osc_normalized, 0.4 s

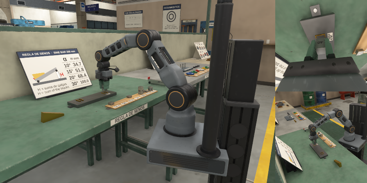R 537 -193 62, 0 0 -100, -93 36 0, 24. Base. Camera 27 886 363, 25 -93 -27, -96 -26 0

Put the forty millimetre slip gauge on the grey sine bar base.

[0.006, 0.003, -0.009, 0.000, 0.000, 0.000, 0.99, 0.000, 0.000, 0.000]
